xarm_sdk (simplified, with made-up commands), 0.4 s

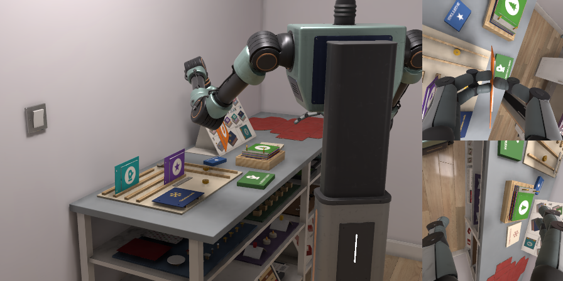R 599 -73 165, 17 49 -85, 32 79 52, 126, tips 0 -85 139, 12 84 141, -12 84 141. L 552 327 245, 9 -41 -91, -27 -89 38, 0, tips 0 9 129, 12 -8 130, -12 -8 130. Base. Camera -1578 542 741, 96 -8 -26, -9 -100 0
right.set_servo_cartesian([599.5, -73.4, 165.3, 148.6, -1.4, 158.6])
right.set_gripper_position(850)
right.move_thumb(0.0, -84.8, 139.4)
right.move_index(11.5, 84.1, 140.6)
right.move_middle(-11.5, 83.8, 140.6)
left.set_servo_cartesian([552.2, 326.8, 245.0, 157.5, -10.7, -12.4])
left.set_gripper_position(0)
left.move_thumb(0.0, 9.2, 128.6)
left.move_index(11.5, -7.8, 129.9)
left.move_middle(-11.5, -7.5, 130.1)
base.move(0.0, 0.0, 0.0)

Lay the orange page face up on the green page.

right.set_servo_cartesian([595.5, -58.5, 175.9, 137.9, 2.5, 171.9])
right.move_thumb(0.0, -85.0, 139.0)
right.move_index(11.5, 83.6, 140.5)
right.move_middle(-11.5, 83.8, 140.5)
left.set_servo_cartesian([580.6, 227.9, 232.3, 149.0, -11.7, -6.1])
left.set_gripper_position(3)
left.move_thumb(0.0, 3.8, 125.0)
left.move_index(11.5, -4.5, 127.4)
left.move_middle(-11.5, -3.4, 127.6)
base.move(0.0, -0.1, 0.0)
